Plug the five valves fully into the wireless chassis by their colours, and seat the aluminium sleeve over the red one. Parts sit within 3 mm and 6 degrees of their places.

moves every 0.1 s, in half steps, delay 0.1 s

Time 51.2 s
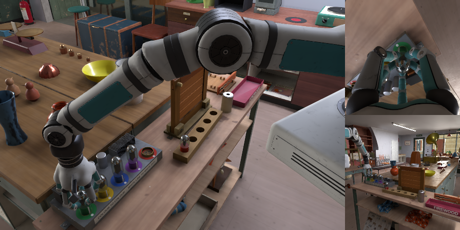C536 R432662373500600500420500560029t500478645i521493645m514519645r486518645l479494646e520546373

R503494501
hold
R503494501
hold
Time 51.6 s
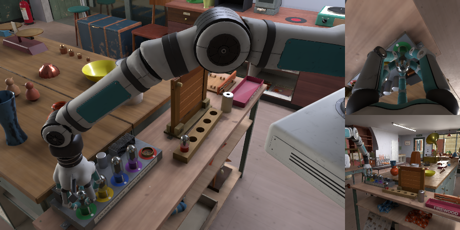C536 R432662373500600500420500559030t500478645i521493645m514519646r486518645l479494646e520546373

hold
R503498501t500520489i472509482m482476482r517477483l529508481
R503502501t500499500i499500500m500499500r500499500l501500500
Ri500501500m500500501r500500501l500500501
R504504500i500500499m500500499r500500499l500501500
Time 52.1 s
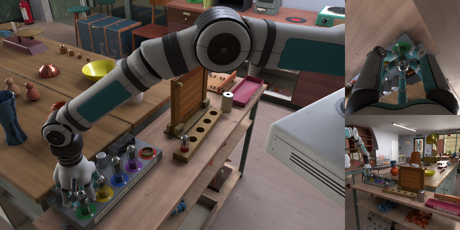C536 R432662373500600500420500559034t500475646i523492646m515520647r485519646l477493647e520546373

Rt500501499i500501499m500500499r500500499l500501499
Rt500500499m500500499r500501499l500500499
Rt500496500i504499500m502504500r498504500l496499499
R504500499t500494500i506498500m503505500r497505500l493497499
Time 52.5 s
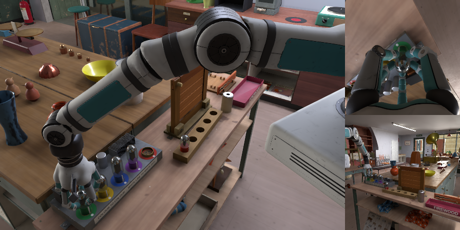C536 R432662373500600500420500559037t500474645i525492646m516521646r484521645l475493646e520546373

R504484499t500493501i507498500m503505500r497504501l494497500
R504462500500498500500t500497501i504499501m502502501l497498501
R508442503500496500500i501499501
R517430511500496500500
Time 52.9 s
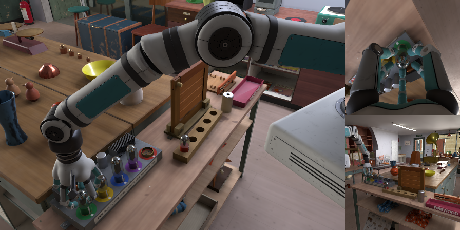C536 R433656374500600500419500558047t500468646i531490646m519526647r482525646l470491647e521540374

R539426534500492500500
R563432559500490500500
R581452578500488500500
R590474583502488499500
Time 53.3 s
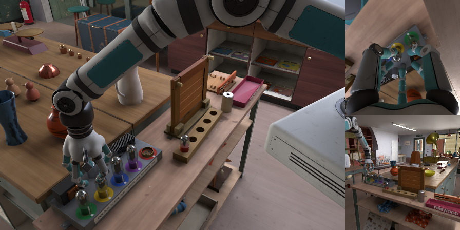C536 R444642385499600500415499552047t500468646i530490647m519525647r482525646l470491647e528521379

R592494584501486497500
R592502584499486498500
R591508585500488500500
R591512585502488499500
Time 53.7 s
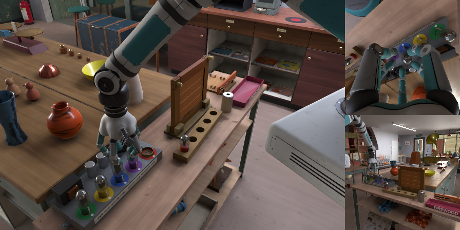C536 R461642401499600499411500545047t500468646i530490647m519525647r482525646l470491647e535511386

R592518584501486497500
R591522585499486498500
R591524585500488500500
R590526583502488499500
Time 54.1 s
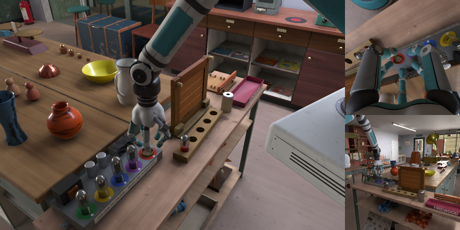C536 R480647419500600499407500536047t500468646i530490647m519525647r482525646l470491647e541506396

R589528581502486499500
R587530580502486499500
R577528571500488500500
R563524557500490500500
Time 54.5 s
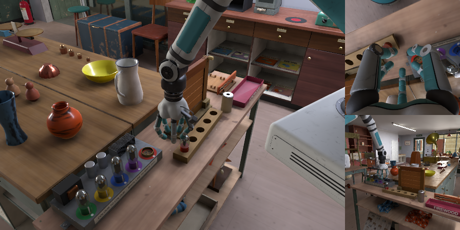C536 R501654438500600499403500525047t500468646i530490647m519525647r482525646l470491647e548506410

R546520540502492499500
R531516525502494499500
R516508513
hold
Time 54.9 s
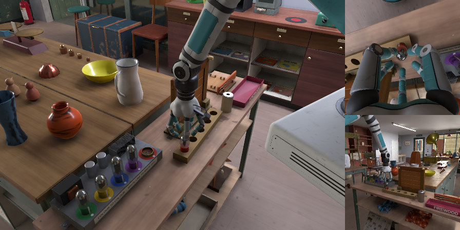C536 R507658444500600500402500521047t500468646i530490647m519525647r482525646l470491647e550507414

hold
hold
R504512499
R504528499
R502538499
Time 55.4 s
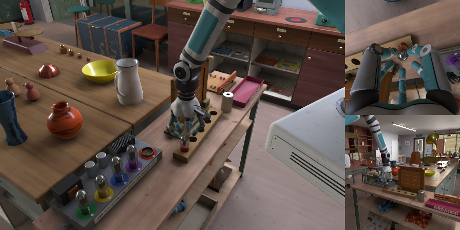C536 R507659445500600500402500521047t500468646i530490647m519525647r482525646l470491647e550508415

R502536499
R502528499
R502516499
R502506499
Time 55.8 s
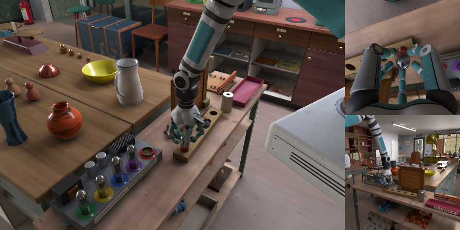C536 R507667445500600500402500521047t500468646i530490647m519525647r482525646l470491647e546514417

R502500499
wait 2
R504500499t500503501i497501500m497497500r502498501l504501500
R504502499t500504501i495502500m496496500r503497501l505501500
Rt500505500m496495500r503496500l506502500
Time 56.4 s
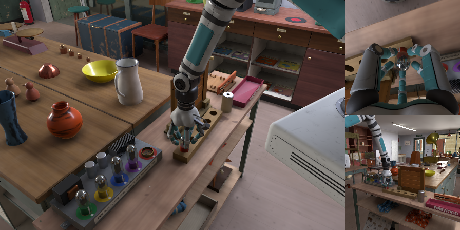C536 R507668444500600500402500521044t500470647i529490647m518524647r482524647l472491647e546515417

Rt500506500i495502500m497495500r504495500l506502500
Rt500506500i495502500m497495500r504495500l506502500
Rt500503500i495502500m498497500r503495500l506502500
Rt500508496i489503495m492490494r507490494l512504494
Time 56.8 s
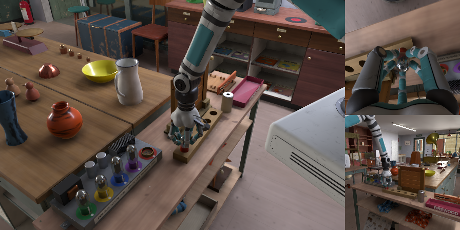C536 R507668444500600500402500521034t500475648i524492647m515520648r485520648l477493648e546514417

R503496501t500524485i469510478m480472477r519473477l532510477
R503486501t500536473i456514459m472461457r528462458l545514457
R500468500t500538469i453515452m470459450r529460452l547515451
R497448497500504500500t500537470i453514453m470460451r529461453l546515453
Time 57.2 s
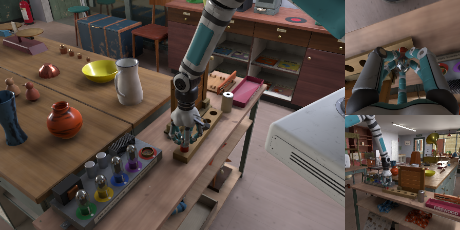C536 R507667445500600500402500521030t500477646i523493646m514519647r487518646l479493646e546514417

R487436494500510500500t500536472i453514454
R454438488500514500500
R417450478500516500500
R393472473500520500500
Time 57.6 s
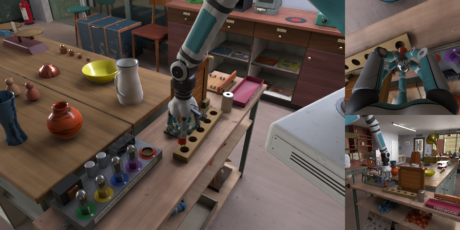C536 R500654443500600500404500529029t500478645i522494646m514519646r487518646l480494646e548507411

R390492471500522500500
R405506476500520500500
R424510480498518501500
R452516486499514503500
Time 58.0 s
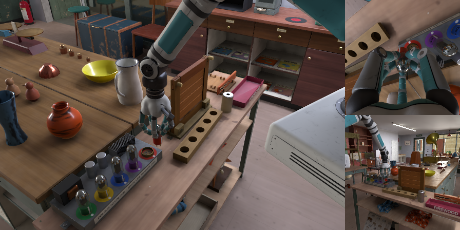C536 R478653437501600500410501543029t500478645i522494646m514519646r487518646l480494646e539516407

R476518492501508502500
R492512497501504502500
hold
hold
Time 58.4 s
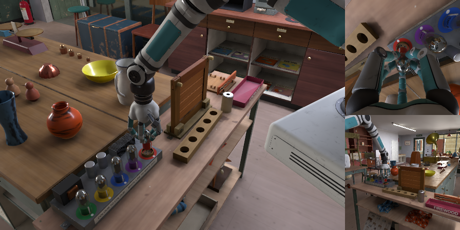C536 R472657436500600500412500548029t500478645i522494646m514519646r487518646l480494646e536519406

hold
hold
R502506499
R502514499i453512453r530462453l545515454
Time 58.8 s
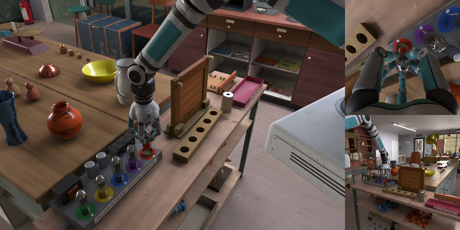C536 R473657436500600500412500548029t500478645i522494646m514519646r487518646l480494646e536520407

R502520499500502500500
R502520499
R504520499
R504520499
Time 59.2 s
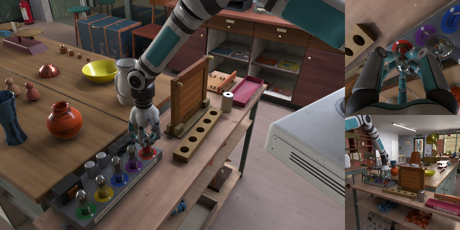C536 R472661436500600500413500549029t500478645i522493646m514519646r487519646l480494646e535523407

R506524498
R506524500l545514456
R506524500
R507524497t500536472i454514455m470460453r528461454l546514454
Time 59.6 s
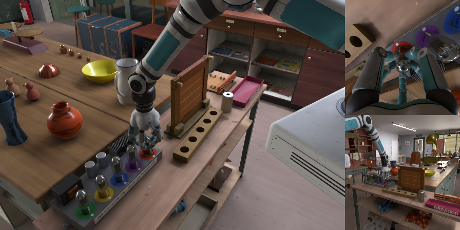C536 R473664436500600500413500549029t500478645i522493646m514518646r487518646l480494645e534525408

hold
hold
R504512499
R502502499
